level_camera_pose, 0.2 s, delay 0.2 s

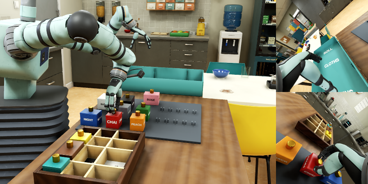R -85 361 985, 0 100 0, -46 0 -89, 22, tips 13 21 105, 20 56 105, 6 55 105. L 16 198 1543, 0 100 0, -99 0 -12, 81, tips 13 10 103, 18 -89 104, 3 -90 105. Base. Camera 438, 0 28 96, 100 -1 0
R479590496500600500454500411022t500500500i500500500m500500500 L504549636500600500401500488081t500500500i500500500m500500500 B500500500

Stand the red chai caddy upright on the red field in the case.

R479591496500600500454500411011t500507500i500492500m500499500
